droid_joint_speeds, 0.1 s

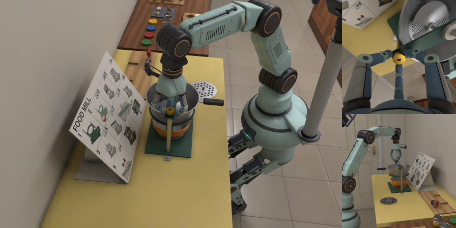R joints -21 17 65 -4 87 -169, 490 174 231, 0 0 -100, -98 -17 0, 34, tips 0 -25 146, 22 12 147, -22 12 147. Torso joints 161. Base. Camera 682 814 882, -21 -67 -71, -97 26 4

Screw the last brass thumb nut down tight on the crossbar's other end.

[-0.04, 0.04, -0.09, -0.08, 0.10, 0.32, 0.83, 0.000, 0.000, 0.000, 0.000, 0.000, 0.000, 0.000, 0.000, 0.000, 0.000, 0.000, 0.000, 0.00]
